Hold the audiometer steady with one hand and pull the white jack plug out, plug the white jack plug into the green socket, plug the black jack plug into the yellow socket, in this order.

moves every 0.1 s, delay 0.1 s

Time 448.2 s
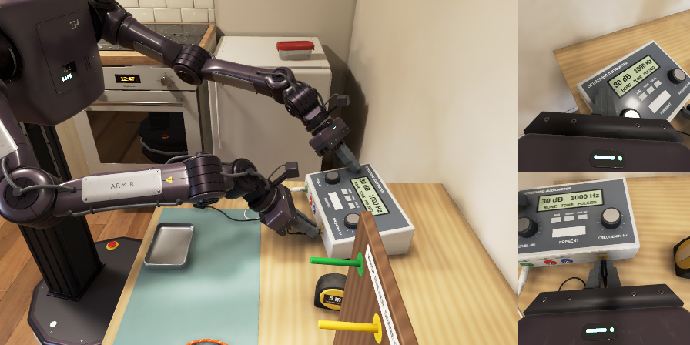C534 R531638398575566506509499400011e405596373 L562625439564564457444500417000e453583512

hold
hold
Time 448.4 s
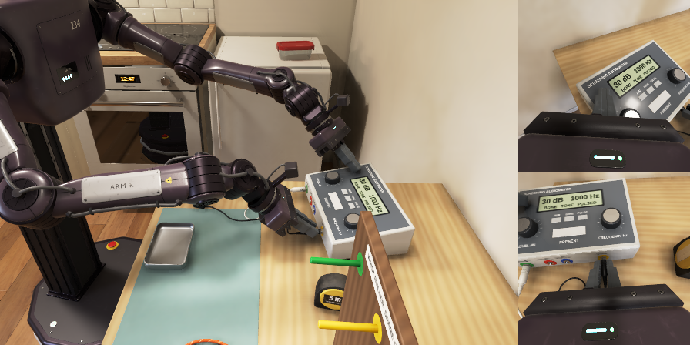C534 R531638398575566506509499400011e405596373 L562625439564564457444500417000e453583512

hold
R501499501
R504499501
R506499502
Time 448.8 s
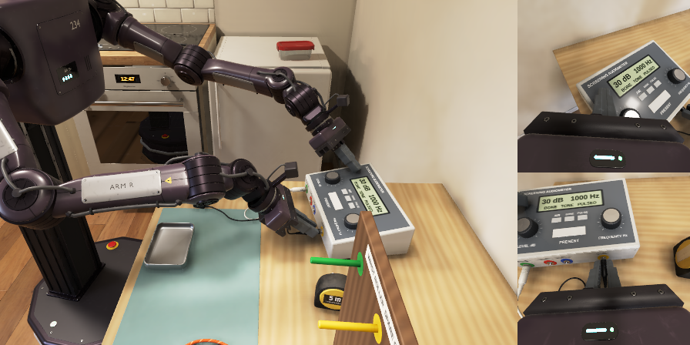C534 R532638398575566507509499400011e406596373 L562625439564564457444500417000e453583512

R508499501
R507499501
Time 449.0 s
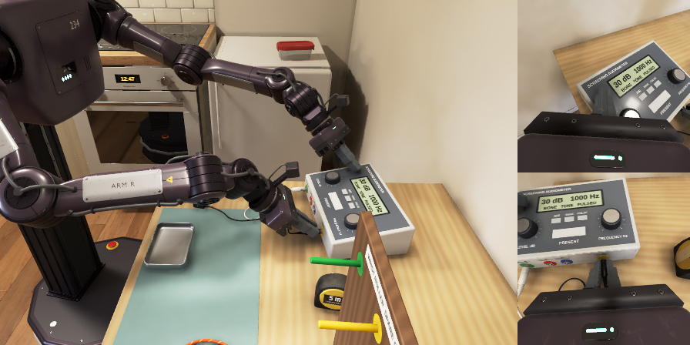C534 R532638398574567506509499400011e406596373 L562625439564563457444500417000e453583512

L498506501
hold
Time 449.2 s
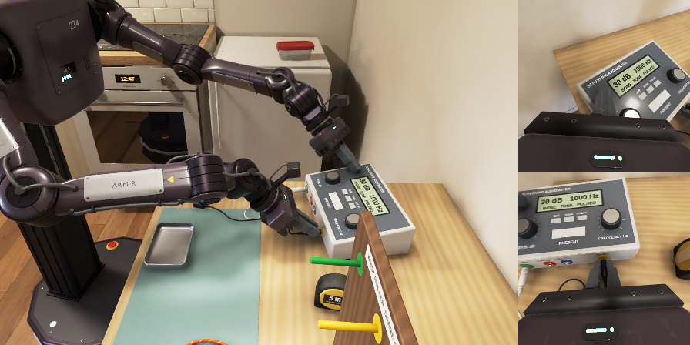C534 R532638398574567506509499400011e407596373 L562625439564563457444500417000e453583512

hold
R502499501
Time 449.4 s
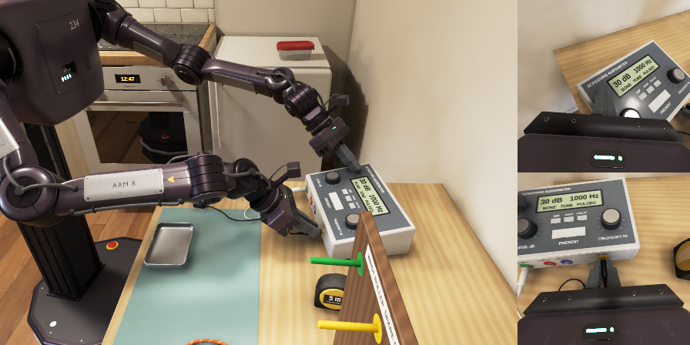C534 R532638398574567506509499400011e407596373 L562625439564563457444501417000e453583512

R499499500
R499499501
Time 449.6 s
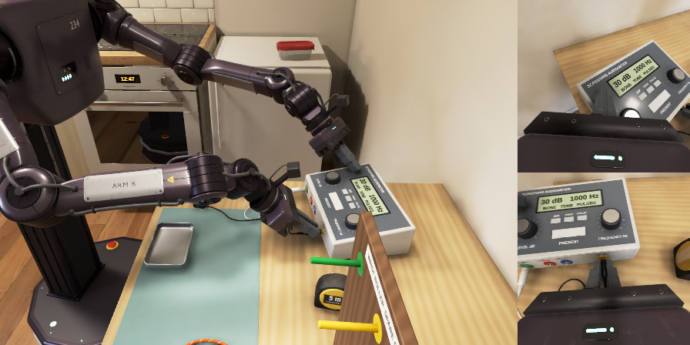C534 R532638398575566507509499400011e406596373 L562625439564564457444500417000e453584512

R499499501 L499506503
hold
hold
